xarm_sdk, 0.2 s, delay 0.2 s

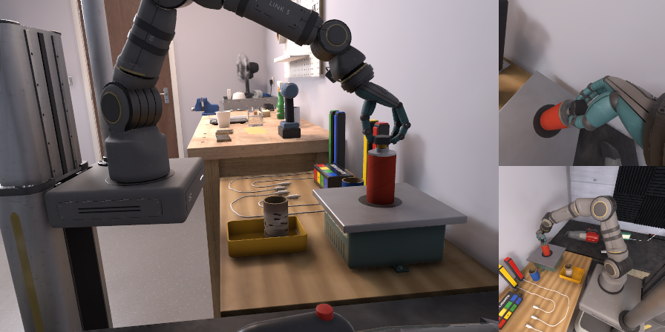R 576 -56 237, -2 0 -100, 99 -13 -2, 29, tips 11 19 104, 18 59 105, 4 62 104. Base. Camera 334 -767 365, -4 97 -24, 100 2 -5
arm.set_servo_cartesian([576.1, -55.7, 236.9, -178.7, 0.4, 82.6])
arm.set_gripper_position(310)
arm.move_thumb(10.6, 18.8, 103.8)
arm.move_index(18.3, 59.2, 104.9)
arm.move_middle(3.5, 62.3, 104.4)
base.move(0.0, 0.0, 0.0)

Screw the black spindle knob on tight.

arm.set_servo_cartesian([580.0, -57.8, 239.4, -179.8, -0.1, 23.3])
arm.set_gripper_position(155)
arm.move_thumb(17.6, 32.8, 100.8)
arm.move_index(17.8, 52.7, 103.6)
arm.move_middle(3.5, 56.3, 103.4)
base.move(0.0, -0.2, 0.0)
